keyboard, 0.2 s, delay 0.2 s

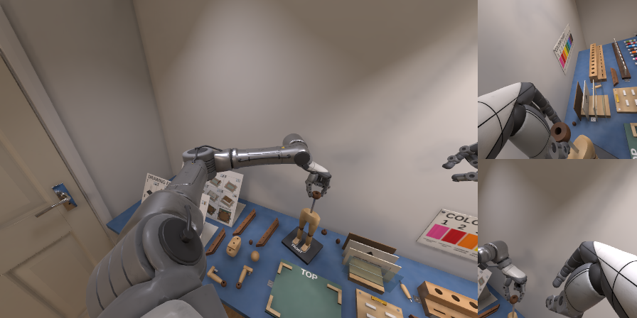R 491 225 331, -46 81 37, 16 -34 93, 7, tips 16 34 135, 17 67 135, 7 47 80, -11 44 71. L 314 484 546, 1 99 -16, -99 0 -11, 17, tips 15 -27 134, 17 -72 136, 7 -49 67, -11 -46 60. Base. Head 55 30. Camera 823, 0 50 86, 100 0 0

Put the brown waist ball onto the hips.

R> x1 L> f24 x15
